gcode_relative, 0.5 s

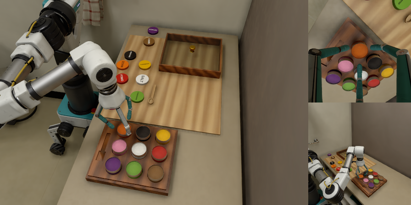R 433 -447 83, 12 3 -99, 97 20 12, 64, tips 0 -38 199, 34 20 199, -33 19 199. Base. Camera 650 -950 870, -12 62 -78, 98 19 -1

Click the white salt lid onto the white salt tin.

G91 G1 X-0.5 Y-0.2 Z60.2 A0.1 B-0.3 C0.0 S64.4
